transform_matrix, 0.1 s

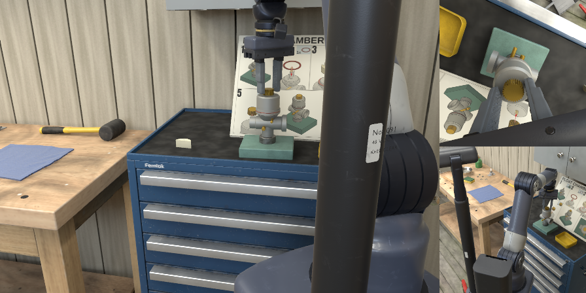R 534 -93 165, 1 -1 -100, -8 100 -1, 33. Base. Camera -320 378 366, 87 -35 -34, -38 -93 -2
matrix: -0.997 -0.082 0.005 0.534 -0.082 0.997 -0.009 -0.093 -0.004 -0.009 -1.000 0.165; gripper: 0.033
base: 0.000 0.000 0.000

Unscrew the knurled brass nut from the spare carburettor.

matrix: -0.997 -0.075 0.007 0.534 -0.075 0.997 -0.009 -0.093 -0.006 -0.010 -1.000 0.165
